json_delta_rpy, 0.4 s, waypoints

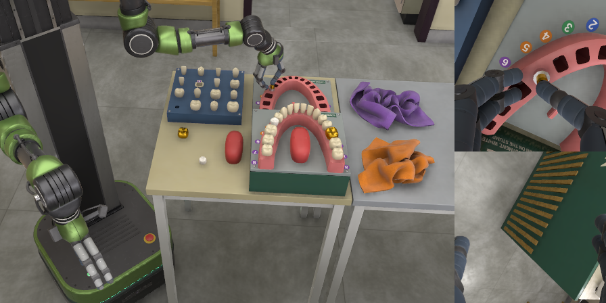R 617 -222 162, 53 0 -85, 85 0 53, 126, tips 0 -75 146, 12 74 147, -12 74 147. L 268 619 79, 1 2 -100, 23 97 2, 14, tips 0 15 144, 12 -16 146, -12 -16 146. Base. Camera 1276 -369 1153, -55 44 -71, 62 79 1

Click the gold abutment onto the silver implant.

{"right": {"position": {"x": 0.6, "y": 0.7, "z": -0.1}, "rotation": {"roll": 0.0, "pitch": 0.1, "yaw": 0.0}}, "left": {"position": {"x": -0.3, "y": -3.6, "z": -5.5}, "rotation": {"roll": -1.2, "pitch": 0.3, "yaw": 0.0}, "grip": 0.14, "thumb": {"thumb_x": 0.0, "thumb_y": 4.8, "thumb_z": 2.8}, "index": {"index_x": 0.0, "index_y": -0.1, "index_z": 0.0}, "middle": {"middle_x": 0.0, "middle_y": 0.1, "middle_z": 0.0}}}
